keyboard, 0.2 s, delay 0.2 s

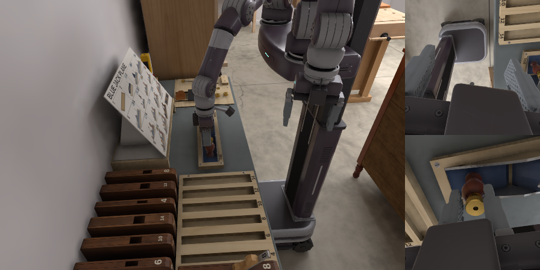R -13 625 765, 0 100 1, -4 -1 100, 29. L 247 393 537, 0 100 1, -97 0 24, 94. Base. Camera 716, -3 62 79, 100 5 0

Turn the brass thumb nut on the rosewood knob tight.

R> a7 w4 x1 L> d1 s1
